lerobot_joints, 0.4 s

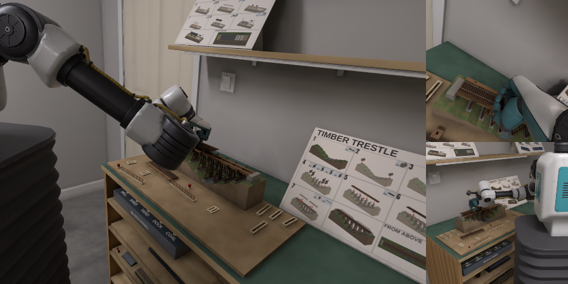R joints -10 57 115 17 -79 76, 411 -503 134, 9 -3 -100, 62 -78 8, 0, tips 18 39 106, 19 51 108, 7 45 63, -10 42 56, -22 41 51. Torso joints 410. Base. Camera -507 -541 462, 95 -2 -32, 1 -100 9
{"j1.pos": -9.8, "j2.pos": 57.1, "j3.pos": 114.7, "j4.pos": 16.8, "j5.pos": -78.7, "j6.pos": 75.7, "grip.pos": 0, "thumb_x.pos": 17.7, "thumb_y.pos": 39.3, "thumb_z.pos": 106.3, "index_x.pos": 19.1, "index_y.pos": 51.2, "index_z.pos": 108.0, "middle_x.pos": 6.8, "middle_y.pos": 45.0, "middle_z.pos": 62.9, "ring_x.pos": -10.4, "ring_y.pos": 42.4, "ring_z.pos": 55.8, "little_x.pos": -21.9, "little_y.pos": 41.4, "little_z.pos": 50.9, "t1.pos": 410.3, "forward.pos": 0.0, "left.pos": 0.0, "turn_left.pos": 0.0}

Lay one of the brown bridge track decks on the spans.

{"j1.pos": -9.7, "j2.pos": 56.4, "j3.pos": 114.5, "j4.pos": 16.2, "j5.pos": -78.8, "j6.pos": 75.4, "grip.pos": 0, "thumb_x.pos": 18.5, "thumb_y.pos": 44.3, "thumb_z.pos": 103.6, "index_x.pos": 20.0, "index_y.pos": 46.1, "index_z.pos": 105.1, "middle_x.pos": 6.8, "middle_y.pos": 45.2, "middle_z.pos": 63.0, "ring_x.pos": -10.2, "ring_y.pos": 42.3, "ring_z.pos": 55.8, "little_x.pos": -21.5, "little_y.pos": 41.4, "little_z.pos": 50.8, "t1.pos": 410.3, "forward.pos": 0.0, "left.pos": 0.0, "turn_left.pos": 0.0}
